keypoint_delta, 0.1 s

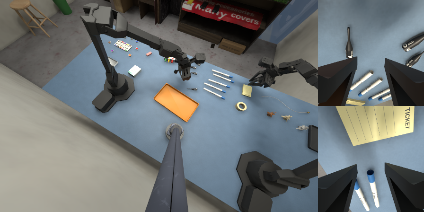R 581 573 387, -31 93 19, -54 -1 -84, 29. L 183 555 412, 47 88 -1, -1 2 100, 29. Camera 642, 0 93 36, 100 0 0

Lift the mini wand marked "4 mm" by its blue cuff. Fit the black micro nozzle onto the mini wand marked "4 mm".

R485518519493498500497498498 L507515490505498502502499493
